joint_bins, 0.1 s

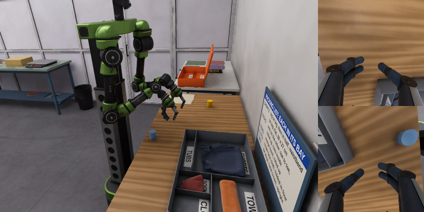R joints -41 -15 133 -32 -81 -139, 380 -53 163, 14 2 -99, -99 10 -14, 31, tips 0 -24 145, 12 24 147, -12 24 146. L joints -25 -22 138 -23 -74 -149, 381 133 163, 14 -2 -99, 98 12 14, 31, tips 0 25 146, 12 -24 147, -12 -24 147. Torso joints 678. Base. Camera 788 -1245 849, -35 84 -42, 93 36 -5

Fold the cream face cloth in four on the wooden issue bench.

128 128 128 128 128 128 63 128 128 128 128 128 128 128 128 128 128 128 128 128 128 128 64 128 128 128 128 128 128 128 128 128 128 118 152 129
